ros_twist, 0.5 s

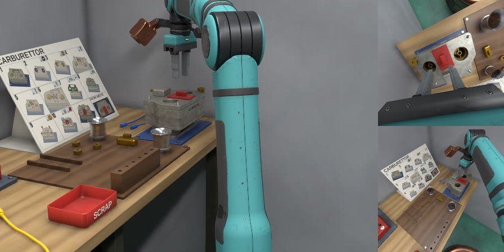R 694 -245 180, 0 1 -100, -36 93 1, 38. Camera -736 672 539, 80 -53 -30, -55 -83 0

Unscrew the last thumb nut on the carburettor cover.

twist: {linear: {x: 0.014, y: -0.118, z: -0.086}, angular: {x: 0.00, y: 0.00, z: -0.28}}
gripper: {position: 0.038}
